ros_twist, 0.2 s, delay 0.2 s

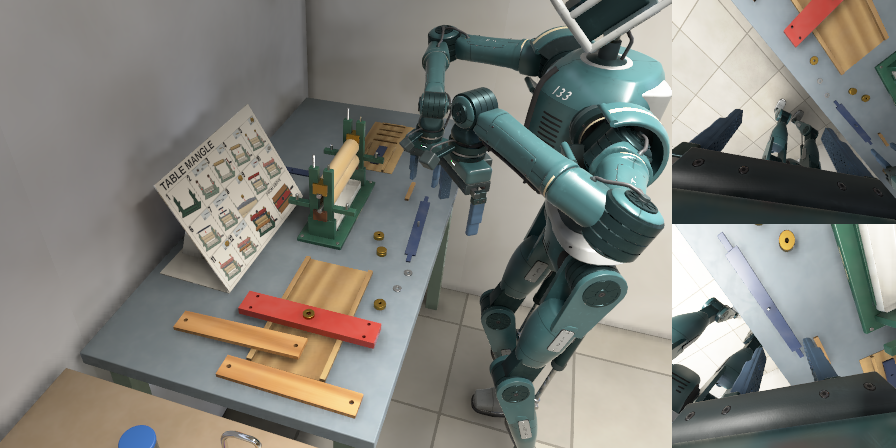R 364 -95 126, 2 -1 -100, 85 -52 2, 52. L 337 291 305, 1 0 -100, 34 -94 0, 110. Base. Camera 504 1197 952, 5 -79 -61, -100 -7 0

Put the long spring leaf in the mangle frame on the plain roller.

right_twist: {linear: {x: 0.013, y: 0.062, z: -0.145}, angular: {x: 0.02, y: 0.01, z: 0.47}}
right_gripper: {position: 0.052}
left_twist: {linear: {x: 0.000, y: 0.000, z: 0.000}, angular: {x: 0.00, y: 0.00, z: 0.00}}
left_gripper: {position: 0.110}
cmd_vel: {linear: {x: 0.000, y: 0.000}, angular: {z: 0.00}}
